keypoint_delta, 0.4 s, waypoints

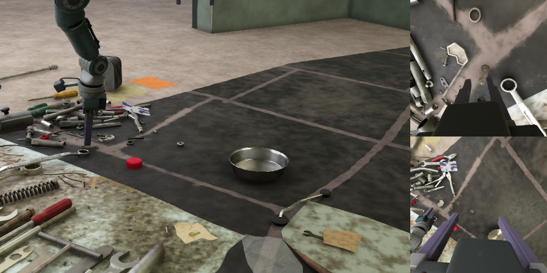R -22 239 1612, 0 100 0, 100 0 1, 80. L -311 594 1464, -16 97 18, 21 21 -95, 29. Camera 624, 1 37 93, 100 -2 0

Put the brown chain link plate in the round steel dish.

R500500500 L501505515498496456526517460
